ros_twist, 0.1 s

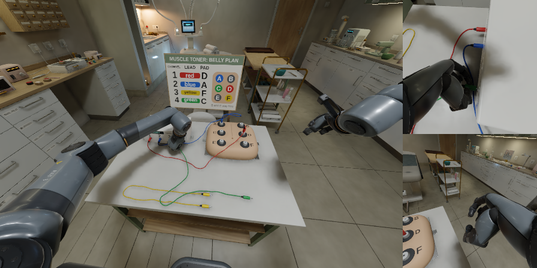R 576 -363 258, 38 27 -88, 64 -76 5, 9, tips 17 28 108, 26 64 108, 6 43 75, -13 40 66. L 659 188 35, 55 -22 -81, 45 -73 51, 0, tips 12 -39 106, 25 -56 109, 6 -45 64, -14 -43 57. Base. Head 6 42. Camera 132 9 595, 74 8 -67, 10 -99 0

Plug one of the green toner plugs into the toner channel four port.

right_twist: {linear: {x: 0.000, y: 0.000, z: 0.000}, angular: {x: 0.00, y: 0.00, z: 0.00}}
right_gripper: {position: 0.009}
right_thumb: {thumb_x: 0.000, thumb_y: 0.000, thumb_z: 0.000}
right_index: {index_x: 0.000, index_y: 0.000, index_z: 0.000}
right_middle: {middle_x: 0.000, middle_y: 0.000, middle_z: 0.000}
right_ring: {ring_x: 0.000, ring_y: 0.000, ring_z: 0.000}
left_twist: {linear: {x: 0.023, y: -0.006, z: -0.001}, angular: {x: 0.00, y: 0.06, z: 0.17}}
left_gripper: {position: 0.000}
left_thumb: {thumb_x: 0.000, thumb_y: 0.000, thumb_z: 0.000}
left_index: {index_x: 0.000, index_y: 0.000, index_z: 0.000}
left_middle: {middle_x: 0.000, middle_y: 0.000, middle_z: 0.000}
left_ring: {ring_x: 0.000, ring_y: 0.000, ring_z: 0.000}
cmd_vel: {linear: {x: 0.000, y: 0.000}, angular: {z: 0.00}}
head: {pan: 0.00, tilt: 0.00}
